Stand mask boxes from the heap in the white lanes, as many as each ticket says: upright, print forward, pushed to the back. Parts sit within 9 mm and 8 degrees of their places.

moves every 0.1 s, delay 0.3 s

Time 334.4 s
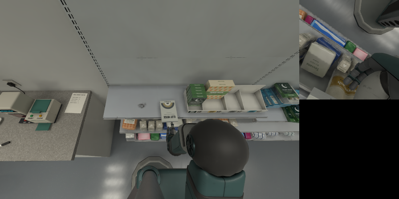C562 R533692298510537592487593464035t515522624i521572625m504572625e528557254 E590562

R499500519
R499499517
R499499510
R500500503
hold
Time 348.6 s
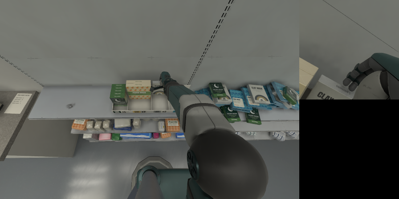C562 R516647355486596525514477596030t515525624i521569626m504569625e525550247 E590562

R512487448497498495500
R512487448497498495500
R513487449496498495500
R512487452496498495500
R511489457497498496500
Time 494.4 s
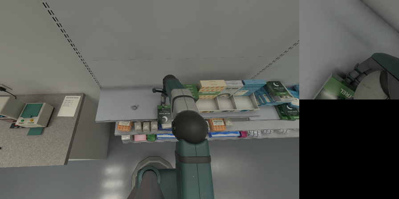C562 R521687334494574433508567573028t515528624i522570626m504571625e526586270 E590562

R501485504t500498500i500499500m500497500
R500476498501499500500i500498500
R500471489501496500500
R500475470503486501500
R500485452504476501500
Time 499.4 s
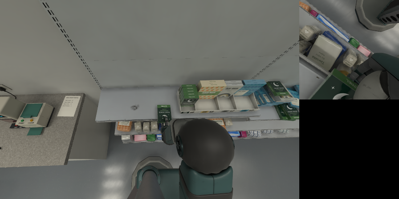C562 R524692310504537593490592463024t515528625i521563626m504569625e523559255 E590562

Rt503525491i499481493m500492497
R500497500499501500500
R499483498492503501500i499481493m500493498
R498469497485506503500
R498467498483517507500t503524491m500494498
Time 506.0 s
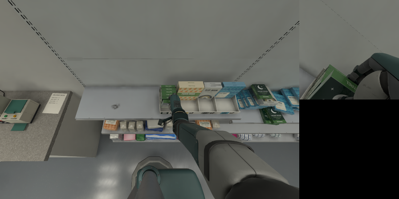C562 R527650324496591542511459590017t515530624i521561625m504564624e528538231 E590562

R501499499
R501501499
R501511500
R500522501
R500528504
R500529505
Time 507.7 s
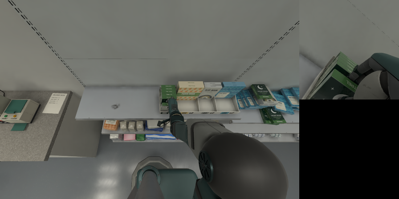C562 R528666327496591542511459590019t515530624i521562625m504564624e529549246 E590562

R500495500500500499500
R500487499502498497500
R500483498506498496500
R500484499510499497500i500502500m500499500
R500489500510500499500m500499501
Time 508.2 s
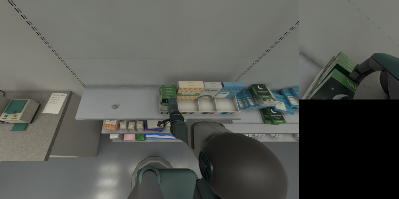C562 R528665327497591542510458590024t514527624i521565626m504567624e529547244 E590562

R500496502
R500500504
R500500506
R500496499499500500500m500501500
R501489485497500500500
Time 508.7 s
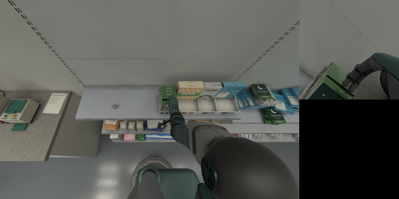C562 R528659327499585553507447585025t514527624i521567626m504566625e529547244 E590562

R506479475489501500500
R513470471477502500500
R517465470468503500500
R519463472464503501500
R519465475464503502500
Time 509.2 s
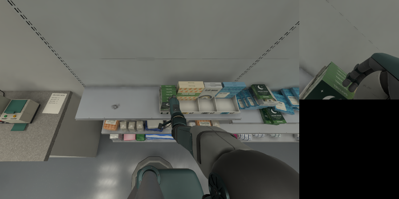C562 R530653321500591542508458590025t514527624i521567626m504567625e529537229 E590562

R518468478468503503500
R514476483476502502500
R508488491487501501500
hold
hold
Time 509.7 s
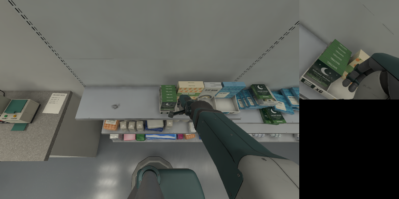C562 R538636305498599484514516598025t514527624i521567626m504567625e530530212 E590562

R501500500
hold
hold
R500500499
hold
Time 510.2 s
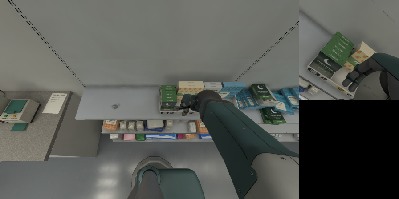C562 R540634303497597477514523596025t514527624i521567626m504567625e530530212 E590562

hold
R499492490t501495500i500505500m500505500
R498485480t501483500i500517500m500517500
R498482475t500472501i500528500m500523501
R498483478t500467499i500529500m500530501
R498490487i500519499m500524499
Ri500510498
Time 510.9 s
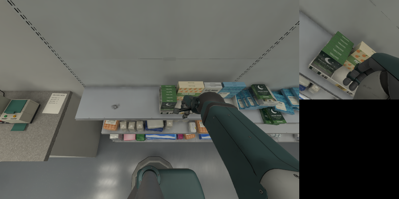C562 R539630298497597478514523596047t515516624i521578626m504578626e529528203 E590562

hold
hold
hold
hold
hold
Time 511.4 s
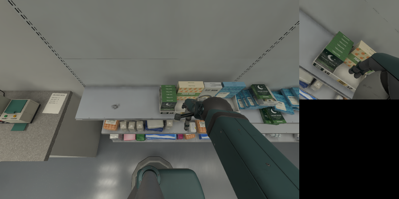C562 R538626293497597478514523596096t515488623i521605625m504606625e528527199 E590562

hold
hold
hold
hold
hold
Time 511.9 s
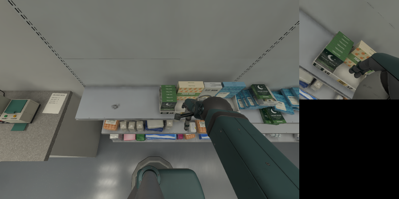C562 R538626293497597477514523596096t515488623i521605624m504607625e528527199 E590562

hold
hold
hold
hold
hold
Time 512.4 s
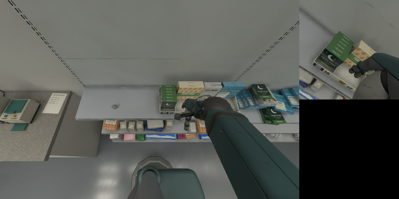C562 R538626293497597477514523596096t515488623i521605624m504607625e528527199 E590562

hold
hold
hold
hold
hold
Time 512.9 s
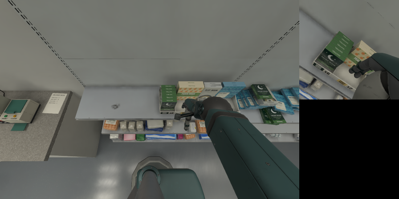C562 R538626293497597477514523596096t515488623i521605624m504607625e528527199 E590562

done
